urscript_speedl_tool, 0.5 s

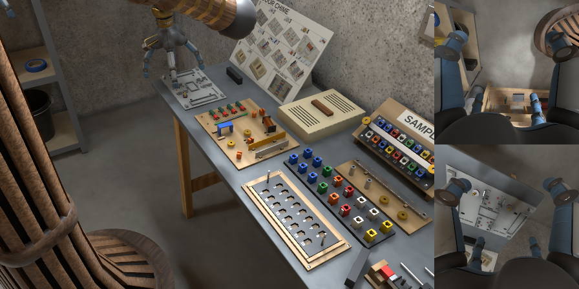R -166 715 1241, 8 100 1, -14 0 99, 189, tips 0 -103 179, 106 0 179, 0 105 180, -105 0 179. L -839 512 1306, 0 100 0, 98 0 -21, 195, tips 0 110 179, 110 0 179, 0 -110 179, -110 0 179. Base. Camera 788, 0 66 75, 100 0 0

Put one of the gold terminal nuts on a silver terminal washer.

speedl(in_tool([-0.060, -0.147, -0.007, -0.03, 0.01, -0.39]), a=5) # right
rq_move(51) # right
set_thumb([0.000, 0.017, 0.001]) # right
set_index([-0.038, 0.000, 0.000]) # right
set_middle([0.000, -0.033, 0.000]) # right
set_ring([0.037, 0.000, 0.000]) # right
speedl(in_tool([-0.001, 0.001, -0.001, 0.00, 0.00, 0.00]), a=5) # left
rq_move(0) # left
set_thumb([0.000, 0.000, 0.000]) # left
set_index([0.000, 0.000, 0.000]) # left
set_middle([0.000, 0.000, 0.000]) # left
set_ring([0.000, 0.000, 0.000]) # left
set_base([0.000, 0.000, 0.000])
